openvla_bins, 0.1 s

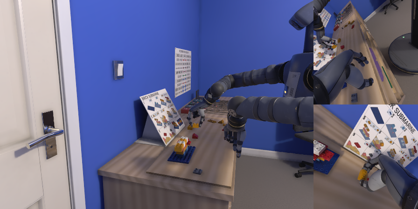R 217 109 1211, 1 98 19, -90 -7 44, 25, tips 15 26 124, 24 66 126, 7 67 125, -10 42 56, -22 41 51. L 317 181 858, 1 98 18, -28 18 -94, 46, tips 15 -16 124, 23 -77 126, 6 -77 125, -10 -41 66, -22 -39 59. Base. Camera 440, -1 -98 -18

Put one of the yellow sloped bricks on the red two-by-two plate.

117 128 110 128 123 127 28 128 128 128 128 128 128 128 128 128 128 128 128 128 128 128 128 128 128 128 128 128 122 128 128 128 128 128 128 128 128 128 128 128 128 128 128 128 128 128 128
